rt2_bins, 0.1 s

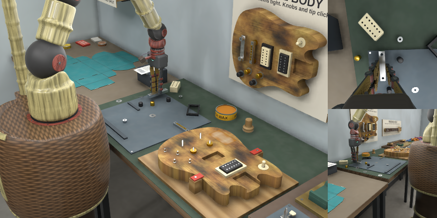R 557 298 867, -2 1 -100, 17 -99 -1, 19. Base. Camera -166 -1270 1695, 38 79 -47, 90 -44 -2

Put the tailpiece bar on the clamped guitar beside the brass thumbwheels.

0 126 119 133 128 128 128 255 128 128 128
